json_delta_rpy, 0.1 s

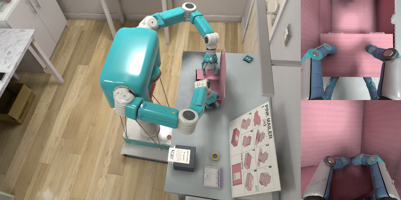R 487 -29 830, 39 6 -92, 73 -62 27, 11, tips 0 -11 122, 12 0 118, 0 13 122, -14 0 118. L 436 174 883, 5 -44 -90, -63 -71 31, 79, tips 0 46 123, 44 0 123, 0 -47 123, -48 0 123. Base. Camera 425 -821 2160, -21 49 -85, 97 21 -12

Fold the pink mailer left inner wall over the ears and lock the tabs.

{"right": {"grip": 0.00, "index": {"index_x": -0.6, "index_y": 0.0, "index_z": -1.4}}, "left": {"position": {"x": 1.6, "y": -0.1, "z": -4.2}, "rotation": {"roll": 4.0, "pitch": -0.3, "yaw": 0.0}, "grip": 0.65, "thumb": {"thumb_x": 0.0, "thumb_y": -1.6, "thumb_z": -0.1}, "index": {"index_x": -1.7, "index_y": 0.0, "index_z": 0.0}, "middle": {"middle_x": 0.0, "middle_y": 1.8, "middle_z": -0.2}, "ring": {"ring_x": 1.5, "ring_y": 0.0, "ring_z": -0.2}}}
